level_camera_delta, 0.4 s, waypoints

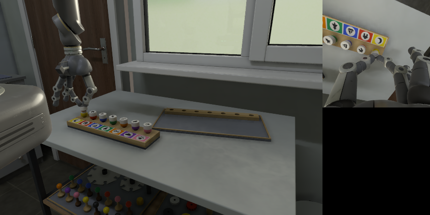R -315 259 792, 1 100 0, -97 1 26, 4, tips 0 -16 176, 30 95 176, 0 11 179, -30 95 176. Base. Camera 351, -1 35 94, 100 2 0

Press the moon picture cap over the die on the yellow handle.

R498501501500500500496t500535479i500500500m500452464r500500500 B500500500
